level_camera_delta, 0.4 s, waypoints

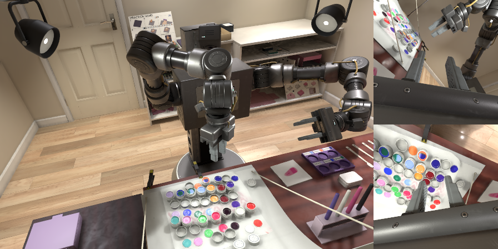R 59 483 530, 0 100 0, 67 0 75, 33. L 336 466 596, -97 0 -23, -17 -71 69, 38. Base. Camera 623, -5 57 82, 100 8 0

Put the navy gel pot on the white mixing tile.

R499612503500498500500 L500500500 B500500500
